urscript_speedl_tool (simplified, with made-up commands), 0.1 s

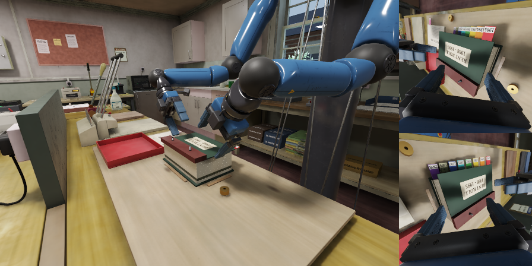R -80 175 650, 39 74 -55, 42 -68 -60, 94. L 28 175 496, -38 74 56, 42 68 -60, 94. Base. Camera 321, -1 30 95, 100 3 0

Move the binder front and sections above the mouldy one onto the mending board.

right: speedl(in_tool([-0.002, -0.027, 0.041, 0.00, 0.00, 0.00]), a=5)
right: rq_move(0)
left: speedl(in_tool([-0.004, 0.035, 0.044, 0.00, 0.00, 0.00]), a=5)
left: rq_move(0)
set_base([0.000, 0.000, 0.00])
